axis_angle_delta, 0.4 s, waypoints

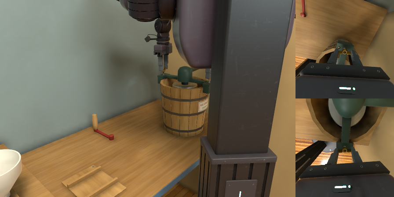R 384 -65 306, 0 0 -100, 83 -55 0, 41. L 560 129 306, 0 -1 -100, 82 -57 0, 41. Base. Camera -645 242 573, 94 -2 -34, -3 -100 -2

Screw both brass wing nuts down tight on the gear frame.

right position: 0.0 0.0 -1.3; gripper: 2.8
left position: 0.0 -0.1 -1.3; gripper: 2.8
base: 0.0 0.0 0.0
